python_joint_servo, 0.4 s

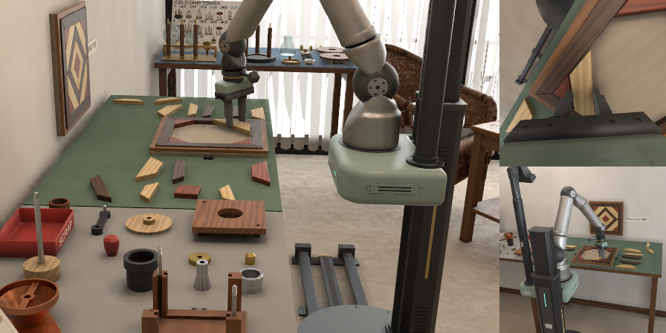R joints 4 24 -26 124 10 36 9, 395 -195 40, -6 -6 -100, 70 71 -8, 38. Torso joints 453. Base. Camera 370 1724 569, -1 -94 -33, -100 0 3
arm.servo_j([0.070, 0.423, -0.450, 2.164, 0.172, 0.624, 0.156])
arm.gripper.move(0.038)
torso.move(0.453)
base.move(0.000, 0.000, 0.000)

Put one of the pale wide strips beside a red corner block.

arm.servo_j([0.069, 0.436, -0.453, 2.166, 0.166, 0.615, 0.159])
arm.gripper.move(0.053)
